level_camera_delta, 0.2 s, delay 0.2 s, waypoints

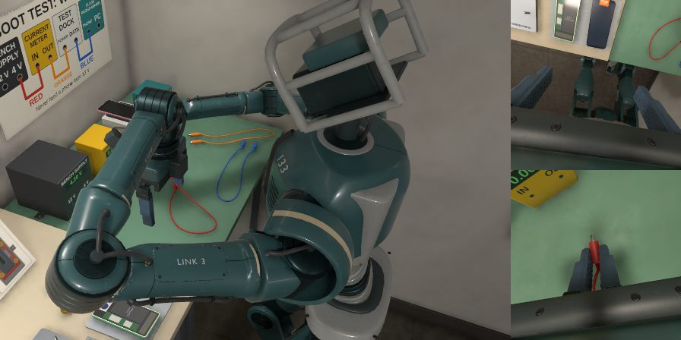R -221 886 1056, -30 92 23, 59 -1 81, 11. L -125 648 647, 0 100 0, 33 0 94, 110. Base. Camera 970, 5 65 75, 100 -8 0

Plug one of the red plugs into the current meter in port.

R438512518502468502489 L500500500 B499500500
